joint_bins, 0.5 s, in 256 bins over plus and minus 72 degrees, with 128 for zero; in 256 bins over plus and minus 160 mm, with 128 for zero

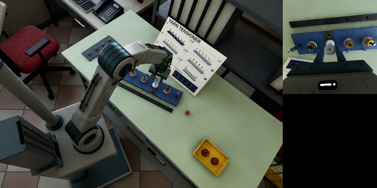R joints -18 28 0 103 0 49 -19, 536 155 100, 0 0 -100, -60 80 0, 38. Torso joints 511. Base. Camera 145 -299 1040, 25 38 -89, 90 -42 7

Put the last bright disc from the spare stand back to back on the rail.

128 129 128 128 128 127 128 79 128 128 128 128
